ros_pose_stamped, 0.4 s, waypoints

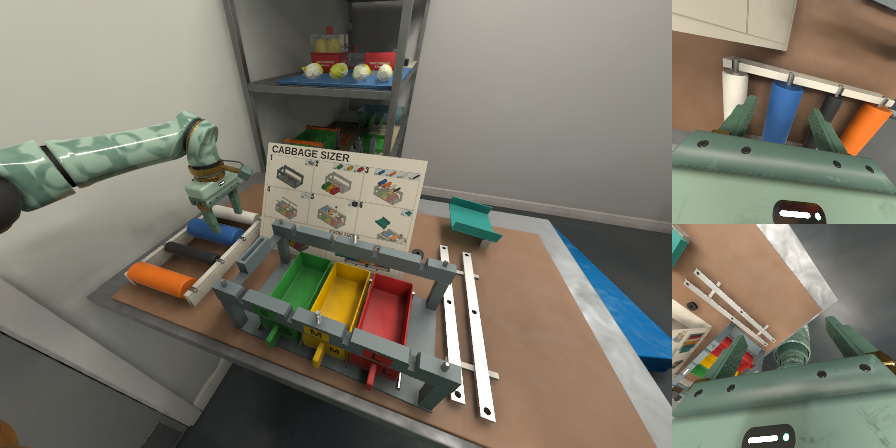R 453 -331 313, 0 0 -100, -50 -87 0, 110. L 543 437 107, 0 0 -100, -100 0 0, 74. Base. Head 18 39. Camera 193 27 460, 74 24 -63, 31 -95 0
right_pose: {position: {x: 0.4533, y: -0.3313, z: 0.3132}, orientation: {x: -0.966, y: 0.259, z: 0.002, w: 0.001}}
right_gripper: {position: 0.1100}
left_pose: {position: {x: 0.5426, y: 0.4368, z: 0.1066}, orientation: {x: 0.708, y: -0.706, z: 0.002, w: 0.001}}
left_gripper: {position: 0.0739}
base: {forward: 0.0000, left: 0.0000, turn_left: 0.000}
head: {pan: 0.315, tilt: 0.679}

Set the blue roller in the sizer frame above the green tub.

right_pose: {position: {x: 0.4533, y: -0.3315, z: 0.3132}, orientation: {x: -0.966, y: 0.259, z: 0.002, w: 0.002}}
left_pose: {position: {x: 0.5405, y: 0.4376, z: 0.0489}, orientation: {x: 0.705, y: -0.709, z: 0.002, w: 0.001}}
base: {forward: 0.0003, left: 0.0001, turn_left: 0.000}
